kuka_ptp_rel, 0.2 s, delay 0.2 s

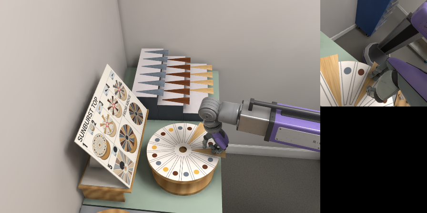R joints 13 89 71 -3 -101 167, 573 -136 156, 42 0 -91, -91 -1 -42, 22, tips 15 29 122, 24 66 123, 6 66 123, -8 31 78, -18 32 71. Torso joints 691. Base. Camera 633 624 1109, 12 -71 -69, -99 -13 -4

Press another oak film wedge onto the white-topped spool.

PTP_REL {A1 -0.02, A2 -0.14, A3 0.2, A4 0.01, A5 0.13, A6 0.03}
GRIP(22.3)
SET_index({index_x 0.0, index_y -1.0, index_z -0.2})
